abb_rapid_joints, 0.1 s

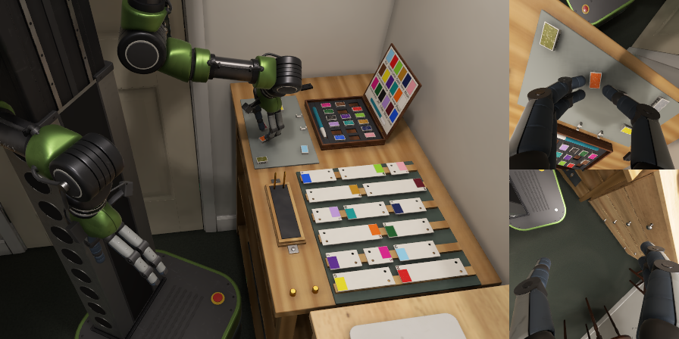R joints 7 -49 141 -1 -111 -2, 179 -233 1024, 36 -4 -93, 93 -9 36, 126, tips 0 -75 146, 12 74 147, -12 74 147. L joints 31 -22 100 -36 -96 -62, 212 376 866, 0 0 -100, -84 54 0, 24, tips 0 21 145, 12 -20 146, -12 -20 146. Torso joints 818. Base. Camera 536 -556 1708, -25 65 -71, 93 38 2
T_ROB_R: MoveAbsJ [7.3,-48.7,140.6,-0.6,-110.9,-1.7], vmax, fine, tool0;
T_ROB_R: g_MoveTo 126.1;
T_ROB_R: Set_thumb [0.0,-74.9,145.6];
T_ROB_R: Set_index [11.5,73.7,146.7];
T_ROB_R: Set_middle [-11.5,73.7,146.7];
T_ROB_L: MoveAbsJ [31.4,-21.6,99.5,-35.5,-96.4,-62.3], vmax, fine, tool0;
T_ROB_L: g_MoveTo 23.5;
T_ROB_L: Set_thumb [0.0,20.6,144.8];
T_ROB_L: Set_index [11.5,-20.2,146.2];
T_ROB_L: Set_middle [-11.5,-19.8,146.5];
Set_torso [818.0];
Set_base [0.0,0.0,0.0];

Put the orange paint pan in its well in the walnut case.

T_ROB_R: Set_index [11.5,73.6,146.8];
T_ROB_R: Set_middle [-11.5,73.6,146.8];
T_ROB_L: MoveAbsJ [31.3,-22.0,99.2,-35.2,-96.3,-61.6], vmax, fine, tool0;
T_ROB_L: g_MoveTo 23.2;
T_ROB_L: Set_thumb [0.0,20.2,144.7];
T_ROB_L: Set_index [11.5,-20.4,146.1];
T_ROB_L: Set_middle [-11.5,-19.9,146.4];
